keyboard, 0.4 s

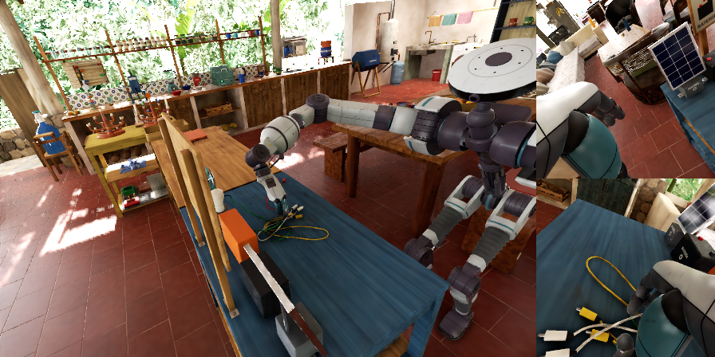R -10 630 847, 14 99 7, 25 3 -97, 18, tips 24 32 134, 25 85 135, 9 54 93. L 419 294 275, 0 100 0, 88 0 48, 119, tips 21 14 152, 30 -130 154, 6 -130 154. Base. Camera 676, -5 48 87, 99 11 0

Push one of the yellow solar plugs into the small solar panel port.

R> a1 f2 e2 x1
